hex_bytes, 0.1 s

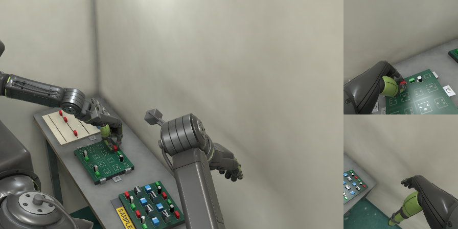R 111 631 616, 0 100 0, 74 0 68, 96, tips 15 -12 123, 21 106 124, 4 106 125, -13 107 122, -28 104 102. L -142 904 1038, 16 97 -21, -78 -1 -63, 0, tips 16 -38 124, 17 -56 125, 7 -45 62, -10 -43 55, -22 -42 51. Base. Camera 940, 3 59 81, 100 -6 0

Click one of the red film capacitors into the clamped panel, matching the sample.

800800800800800800000800800800800800800800800800800800800800800800800800800800800800FFF800800800800800800800800800800800800800800800800800800
